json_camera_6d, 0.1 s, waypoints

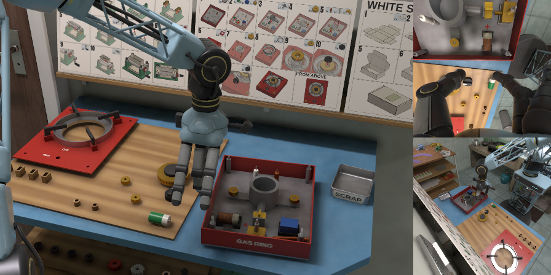R -7 88 1205, -2 87 49, -22 47 -86, 60, tips 0 -49 176, 30 124 157, 0 34 178, -30 125 157. Camera 857, 0 -84 -55
{"arm": {"position": [-0.007, 0.088, 1.205], "rotation": [0.975, 0.126, -0.181, -0.220, 0.470, -0.855], "gripper": 0.060, "thumb": [0.000, -0.049, 0.176], "index": [0.030, 0.124, 0.157], "middle": [0.000, 0.034, 0.178], "ring": [-0.030, 0.125, 0.157]}}

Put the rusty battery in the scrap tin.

{"arm": {"position": [0.048, 0.112, 1.181], "rotation": [0.970, 0.128, -0.204, -0.241, 0.480, -0.843], "gripper": 0.042, "thumb": [0.000, -0.034, 0.176], "index": [0.030, 0.124, 0.157], "middle": [0.000, 0.030, 0.178], "ring": [-0.030, 0.124, 0.157]}}
